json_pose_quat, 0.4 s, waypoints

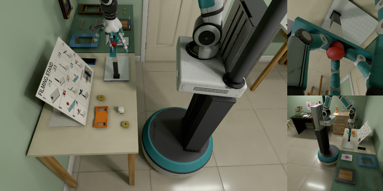R 509 -74 1031, 0 0 -100, -26 -97 0, 37, tips 0 -25 145, 92 -30 144, 18 22 146, -16 22 146, -92 -30 143. Base. Camera 281 753 1647, 3 -62 -78, -99 -11 5
{"arm": {"position": [0.509, -0.074, 1.031], "rotation": [0.001, 0.992, -0.129, 0.000], "gripper": 0.037, "thumb": [0.000, -0.025, 0.145], "index": [0.092, -0.030, 0.144], "middle": [0.018, 0.022, 0.146], "ring": [-0.016, 0.022, 0.146], "little": [-0.092, -0.030, 0.143]}, "base": [0.000, 0.000, 0.000]}

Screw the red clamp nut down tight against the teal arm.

{"arm": {"position": [0.508, -0.075, 1.032], "rotation": [-0.003, 0.955, 0.297, -0.002], "gripper": 0.038, "thumb": [0.000, -0.027, 0.146], "index": [0.108, -0.035, 0.134], "middle": [0.018, 0.023, 0.146], "ring": [-0.016, 0.023, 0.145], "little": [-0.107, -0.035, 0.133]}}
